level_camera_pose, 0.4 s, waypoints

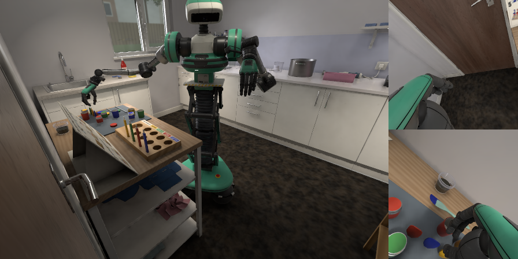R -740 383 1179, -1 100 0, -68 0 -73, 17, tips 15 31 124, 24 63 125, 6 63 125, -10 40 66, -21 39 60. L 225 219 821, 0 100 0, 23 0 97, 96, tips 15 12 123, 21 -106 124, 4 -106 125, -13 -107 122, -28 -104 102. Base. Camera 1347, -1 46 89, 100 3 0
R315596545499600500432500427017t500500500i500500500m500500500r500500500l500500500 L556555455500600500523500597096t500500500i500500500m500500500r500500500l500500500 B500500500

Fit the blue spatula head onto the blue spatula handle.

R317600543499600500431500428017t500501499r500500501
